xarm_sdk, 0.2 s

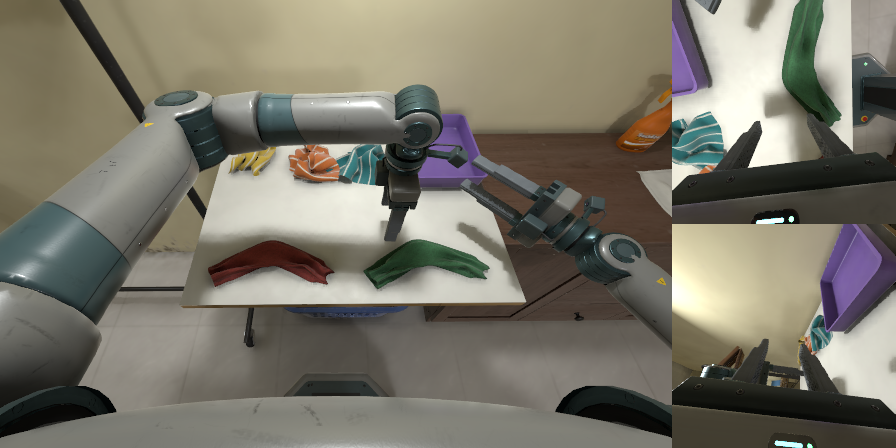R 541 -281 1002, 74 68 0, 0 0 -100, 57. L 499 -118 910, 0 0 -100, -100 2 0, 84. Base. Head 0 56. Camera 125 -3 1444, 56 0 -83, 0 -100 0
right.set_servo_cartesian([541.1, -280.7, 1001.5, -90.1, -0.1, -47.3])
right.set_gripper_position(378)
left.set_servo_cartesian([498.6, -118.4, 910.4, -179.8, 0.2, -91.4])
left.set_gripper_position(558)
base.move(0.0, 0.0, 0.0)
head.move(0.0, 56.0)

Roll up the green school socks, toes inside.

right.set_servo_cartesian([541.4, -280.3, 1001.5, -90.1, -0.1, -47.3])
left.set_servo_cartesian([498.7, -118.1, 910.4, -179.8, 0.2, -91.4])
base.move(0.0, 0.0, -1.4)
